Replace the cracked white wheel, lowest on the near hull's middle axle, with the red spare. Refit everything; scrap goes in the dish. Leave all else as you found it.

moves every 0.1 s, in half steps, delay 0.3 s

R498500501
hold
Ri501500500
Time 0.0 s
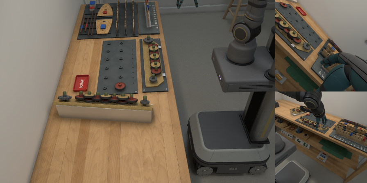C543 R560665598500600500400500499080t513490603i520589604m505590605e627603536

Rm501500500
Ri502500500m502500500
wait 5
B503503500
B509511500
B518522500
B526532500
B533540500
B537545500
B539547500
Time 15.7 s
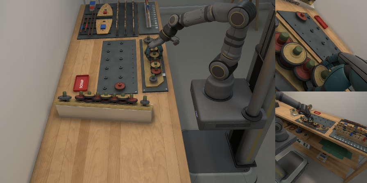C543 R513702533499600500400499496040t513512605i520565605m506564606e595625492

Rt500499500i500503500m500503500
Ri500502500
R498502501t500498500i500502500m500502500
Rt500497500i500503500m500503500
Ri500502500
Rt501497499
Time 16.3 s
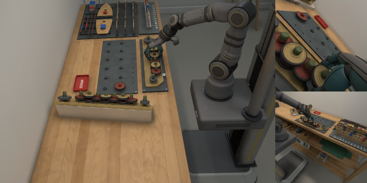C543 R513702533499600500400499496045t512511605i520568605m505568606e595625492

Rt501497500i500502500m500502500
Rt500495500i500505500m500505500
Rt500496500i500505500
hold
hold
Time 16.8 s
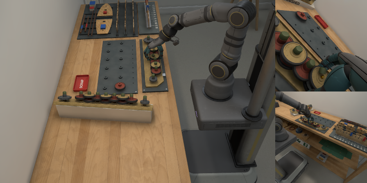C543 R513703533499600500400499496051t513507604i520570605m505571606e595625493

hold
hold
hold
hold
hold
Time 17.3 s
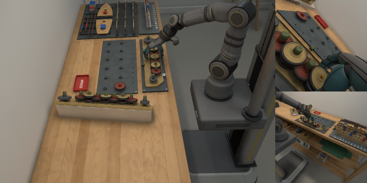C543 R513703533499600500400499496059t513503604i520575605m505575606e595625492

hold
hold
hold
hold
hold
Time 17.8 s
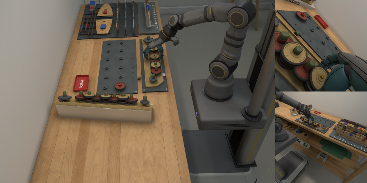C543 R513703533499600500400499496059t513503604i520575605m505575606e595625492

hold
hold
R499500496
R499502490
R501504470
R501508449
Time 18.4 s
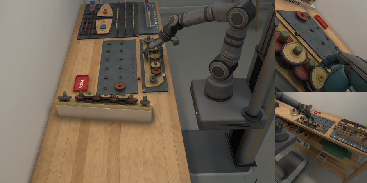C543 R513703533499600500400499496059t513503604i520575605m505575606e595625492

R500510429
R500512421e530510464
R501510431
R501508449
R501504473
